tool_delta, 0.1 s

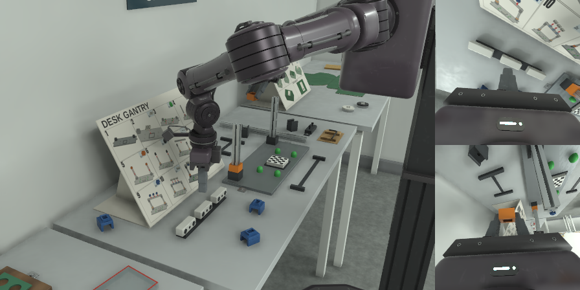R 139 426 1503, -47 73 -50, 74 1 -68, 31. L -28 526 970, 1 100 0, 13 0 99, 0. Base. Camera 1399, 1 39 92, 100 -2 0

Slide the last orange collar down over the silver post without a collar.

R496536469488500489469 L500500500 B500500500
